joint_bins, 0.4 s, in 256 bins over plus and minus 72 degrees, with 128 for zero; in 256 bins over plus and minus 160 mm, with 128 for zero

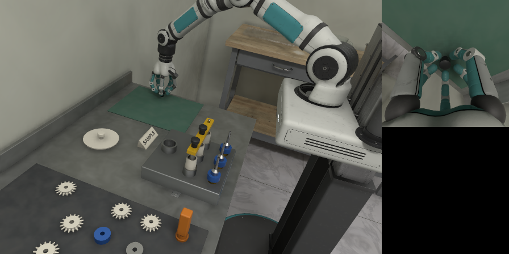R joints 25 62 71 0 47 -19, 654 -271 33, 0 0 -100, 99 -10 0, 39, tips 0 -27 146, 26 -8 147, 16 22 147, -16 22 147, -26 -8 147. Torso joints 734. Base. Camera 274 879 638, 15 -82 -54, -95 -27 15

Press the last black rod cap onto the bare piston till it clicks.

128 128 128 128 128 128 48 128 131 128 124 129 128 126 125 128 131 124 128 132 129 128 128 128 128 128
